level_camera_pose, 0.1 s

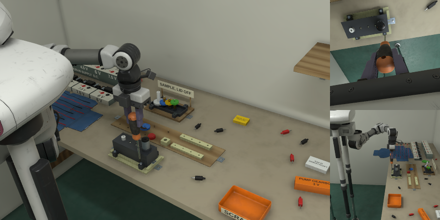R -139 680 987, 0 100 -1, 84 0 -55, 31. Camera 892, -3 55 84, 100 6 0
R465670497500600499584500445031

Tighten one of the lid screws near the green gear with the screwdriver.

R466670497500600499600500495022
